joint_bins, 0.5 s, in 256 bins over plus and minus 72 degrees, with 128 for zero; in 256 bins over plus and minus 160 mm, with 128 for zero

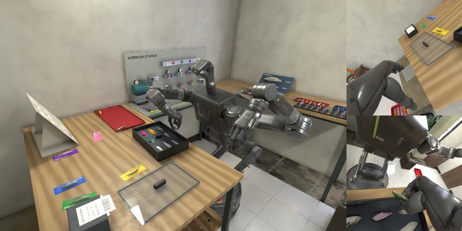R joints 115 9 -82 82 135 -92 -74, 403 62 97, 0 0 -100, -89 46 0, 4, tips 16 34 124, 16 62 126, 7 45 63, -10 43 56, -22 42 51. L joints 80 105 -22 110 99 -94 22, 351 492 217, 0 0 -100, -98 -17 0, 96, tips 15 12 123, 21 -106 124, 4 -106 125, -13 -107 122, -28 -104 102. Torso joints 129. Base. Camera 911 929 625, -45 -79 -41, -87 49 0

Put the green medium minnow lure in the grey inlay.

128 121 128 126 128 127 126 0 128 128 128 128 128 128 128 128 128 128 128 128 128 128 128 128 128 128 128 128 128 128 255 128 128 128 128 128 128 128 128 128 128 128 128 128 128 128 128 128 128 128
